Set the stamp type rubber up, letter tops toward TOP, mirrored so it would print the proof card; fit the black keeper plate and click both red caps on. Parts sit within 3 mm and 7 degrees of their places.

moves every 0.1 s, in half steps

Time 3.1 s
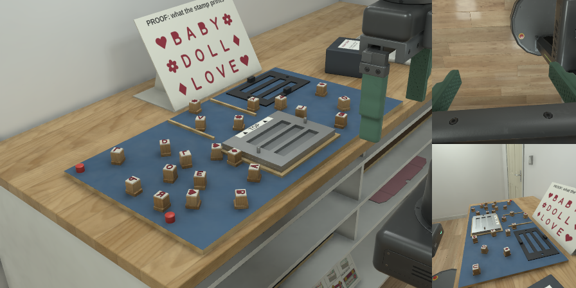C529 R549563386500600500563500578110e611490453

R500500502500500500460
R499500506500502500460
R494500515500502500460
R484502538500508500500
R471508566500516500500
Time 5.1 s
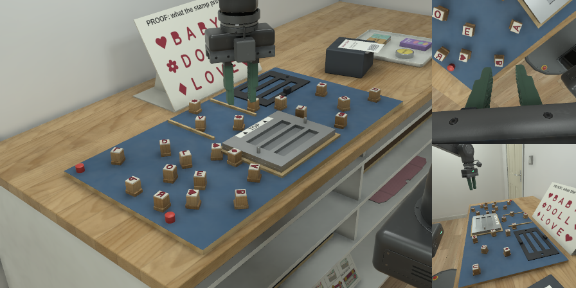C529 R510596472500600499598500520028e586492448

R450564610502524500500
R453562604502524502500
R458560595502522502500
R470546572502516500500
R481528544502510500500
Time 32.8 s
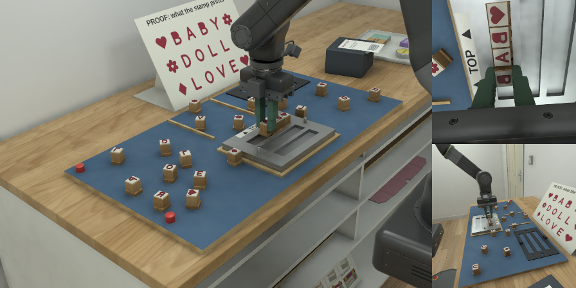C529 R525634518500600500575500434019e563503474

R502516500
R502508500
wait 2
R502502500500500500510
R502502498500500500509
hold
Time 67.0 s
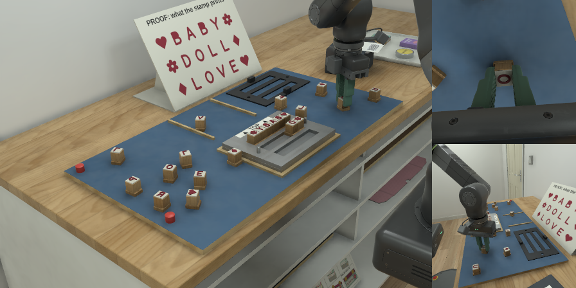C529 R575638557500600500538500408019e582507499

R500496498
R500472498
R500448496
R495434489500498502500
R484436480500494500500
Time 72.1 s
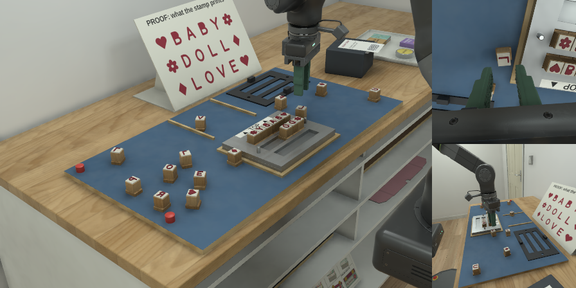C529 R547625545500600499455499411028e575502485

hold
hold
R502498498
R502498496
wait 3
R502520498
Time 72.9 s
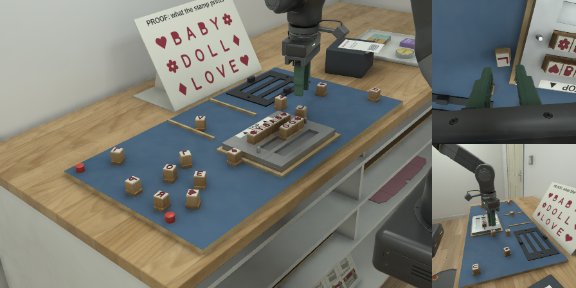C529 R547625545500600500455500411028e575502485

R502540500502502500500
R502550500
R502548498
R502540498
R500526498
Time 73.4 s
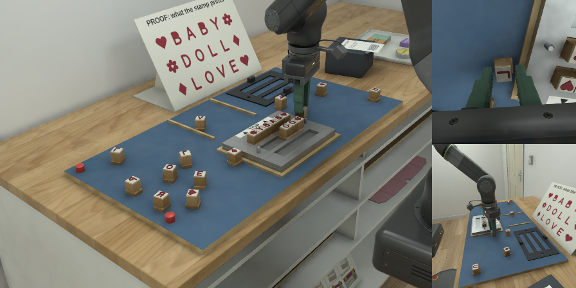C529 R547637545500600500454500411028e570506491

R502512498
hold
hold
hold
R500498498500500500472
hold
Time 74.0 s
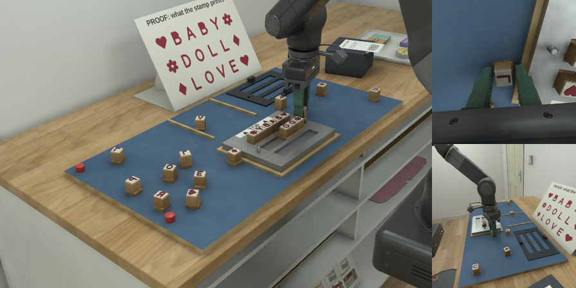C529 R547638545500600500454500411028e569507491

hold
hold
hold
hold
R502486498
R502462498
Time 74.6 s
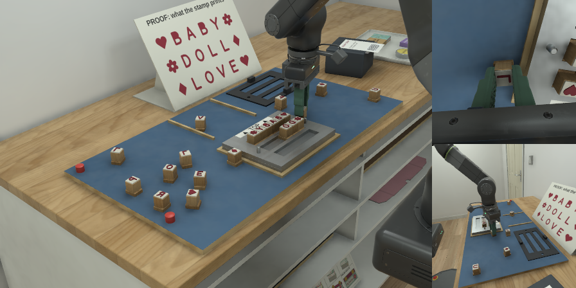C529 R547637545500600500454500411019e570507491

R500442496500496500500
R497436490500490500500
R489444473500472500500
R479460452500448500500
R470476433500430500500
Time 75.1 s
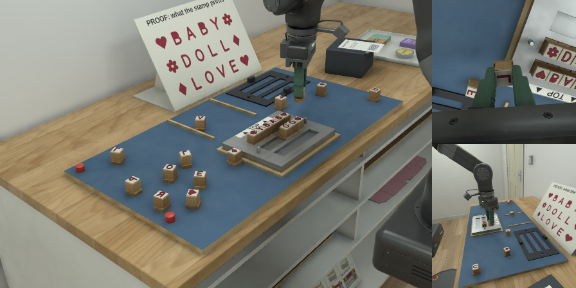C529 R546624542500600501468501405019e575500480

R466490425500418500500
R463500420498414500500
R463506420498412500500
R465508423498416500500
R468508429500422500500
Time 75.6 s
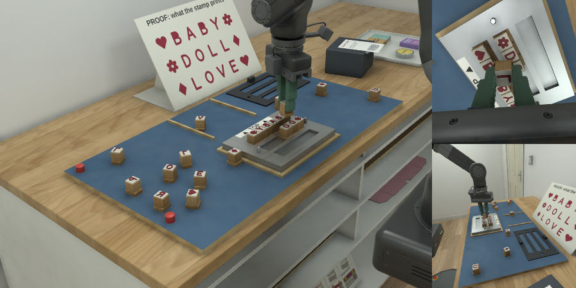C529 R536623521500600500543500410019e574497469

R475506442500438500500
R486504465498462500500
R494502485498484500500
hold
hold
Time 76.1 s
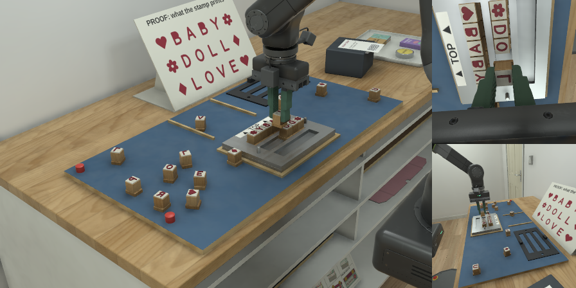C529 R531625511500600500575500434019e573497466

R502498500500500502500
hold
R502498500500500500500
R500506500
R500516500
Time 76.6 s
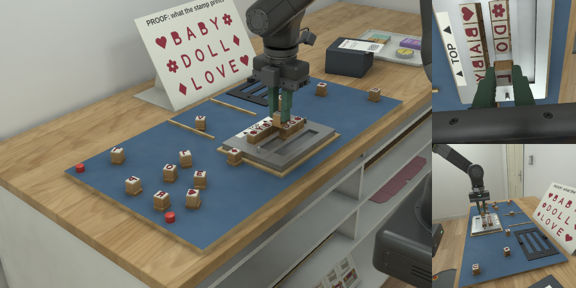C529 R531625511500600500575500434019e573497466

R502524500
R502530500
R502530500
R502528502
R504522502
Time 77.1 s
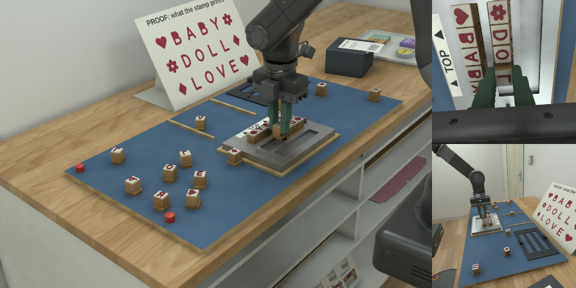C529 R531632512500600500575500434019e567500470

R504518502
R502512500
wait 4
R502500500
hold
hold
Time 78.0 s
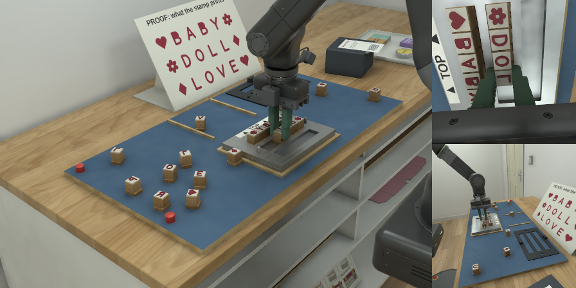C529 R531635512500600500575500434019e566501471

R500500502500500500510
R500500500500500500509
hold
R502500500
R502488500
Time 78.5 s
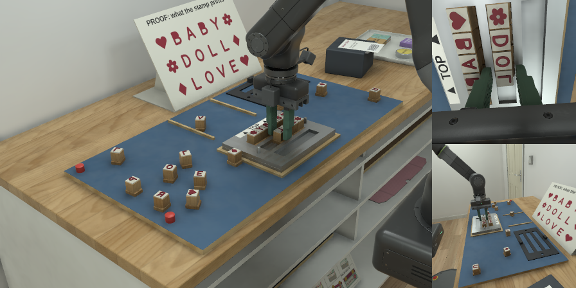C529 R531635512500600500575500434028e565501471

R502468500
R496450498500496500500
R488446497500490500500
R459452493500472500500
R422466489500448500500
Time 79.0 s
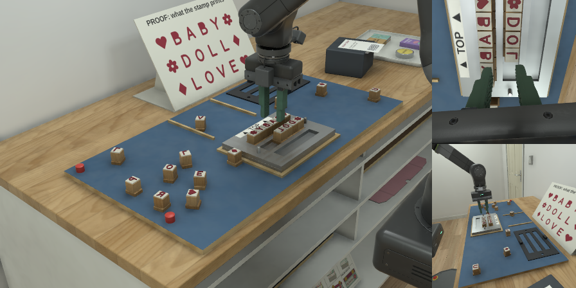C529 R525623511500600500584500446028e571498466

R392480486500428500500
R375492484500416500500
R367498483500410500500
R365500483500410500500
R365500483500410502500
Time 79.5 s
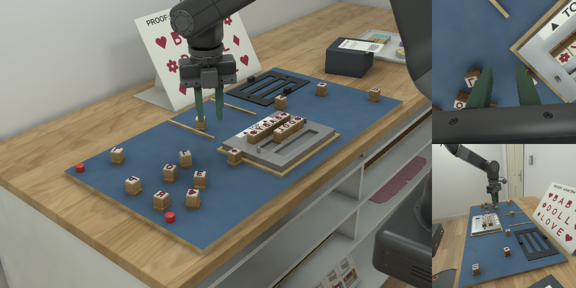C529 R491622507501600501598499522028e554505466

R367502481498410502500
R367504481498410500500
R367506483500410500500
R373508484500412502500
R384510485500418502500
